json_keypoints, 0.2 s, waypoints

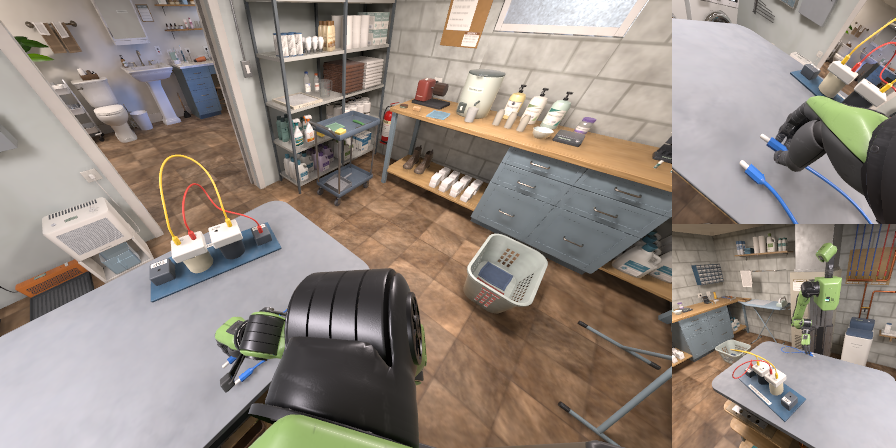R 350 -202 60, 8 13 -99, 93 -37 2, 10, tips 15 33 124, 24 59 125, 5 56 125, -10 43 55. Base. Head -77 44. Camera 68 -80 683, 16 -70 -69, -98 -22 0
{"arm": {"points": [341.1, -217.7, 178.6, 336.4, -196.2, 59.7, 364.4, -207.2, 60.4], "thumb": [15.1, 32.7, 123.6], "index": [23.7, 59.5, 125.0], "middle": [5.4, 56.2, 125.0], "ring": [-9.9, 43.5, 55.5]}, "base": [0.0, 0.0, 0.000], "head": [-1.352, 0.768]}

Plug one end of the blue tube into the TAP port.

{"arm": {"points": [355.2, -218.6, 176.6, 358.2, -193.3, 58.9, 376.4, -201.6, 59.3], "thumb": [17.1, 49.9, 117.6], "index": [21.7, 50.2, 121.7], "middle": [5.2, 46.6, 120.6]}}
